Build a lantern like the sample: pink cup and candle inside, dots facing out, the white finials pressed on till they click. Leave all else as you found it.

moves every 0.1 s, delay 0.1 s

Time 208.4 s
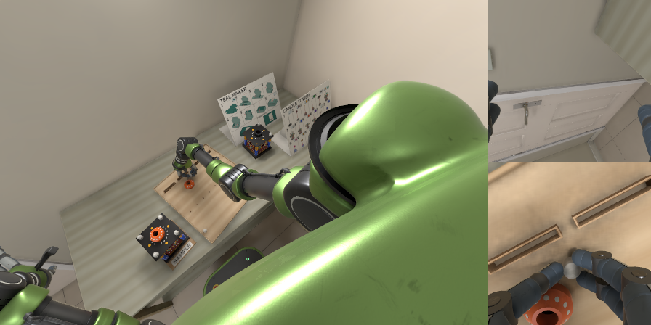C556 R425716377508600505586491550009t500486646i512510647m488513647e495636323 L339649266421547539543588479126t500575645i512426647m488426647e441655217 E460557

R518473510501482501500t500508497i500497498m500495498
R528474517503472501500t500506498i500497499m500496499
R536477521504466501500
R539480523507462502500t500506498i500496498m500495498
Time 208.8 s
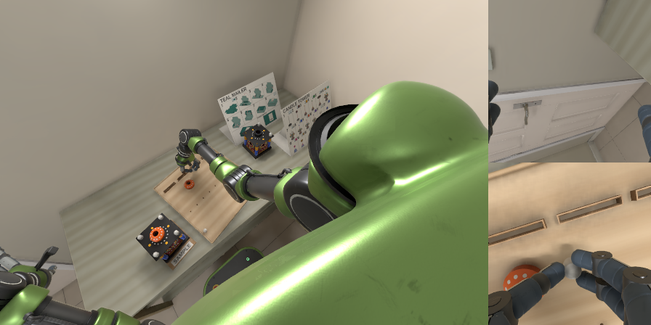C556 R432707381504600509572491568007t500488645i512510646m488513646e498638324 L339649266421547539543588479126t500575645i512426647m488426647e441655217 E460557

R539482522509462502500i500495498m500494498
R538484520512462503500t500507498i500494498m500493498
R537486519515463503500t500507497i500495498
R535488518518464502500
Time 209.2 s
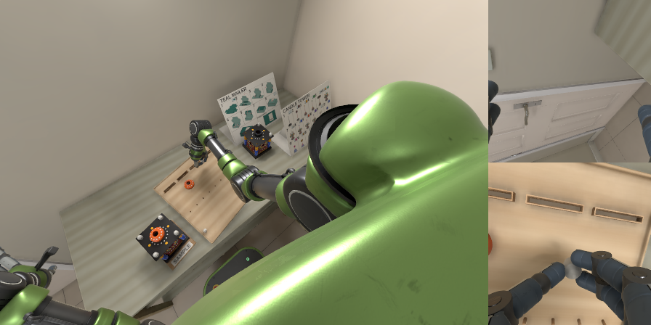C556 R445701389494598521535483592006t500488645i512510646m488513646e504640324 L339649266421547539543588479126t500575645i512426647m488426647e441655217 E460557

R534489518520465501500
R534489518521466499500
R534490518521466497500
R534489518520466493500
